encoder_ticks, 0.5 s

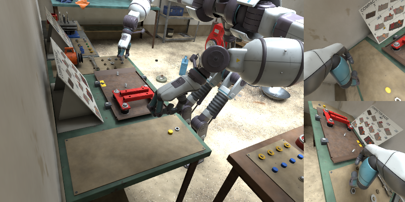R joints 126 83 -128 125 71 -30 5, 536 -328 61, 1 0 -100, 73 68 1, 15, tips 24 33 133, 26 84 135, 9 54 93. L joints 108 83 -92 119 61 -52 42, 649 417 175, 0 -1 -100, -100 9 -1, 16, tips 24 -33 133, 26 -84 135, 9 -54 93. Torso joints 454. Base. Camera 979 856 608, -42 -70 -57, -89 44 12
3479,2994,592,3475,2850,1712,2102,15,24,33,133,26,84,135,9,54,93,3277,2991,1006,3404,2740,1458,2521,16,24,-33,133,26,-84,135,9,-54,93,454,0,0,2048

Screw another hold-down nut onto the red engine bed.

3416,3026,676,3359,3246,1647,1553,15,24,34,133,26,84,135,9,54,92,3279,2991,1007,3404,2742,1457,2520,16,24,-32,133,26,-84,135,9,-54,92,453,0,0,2048
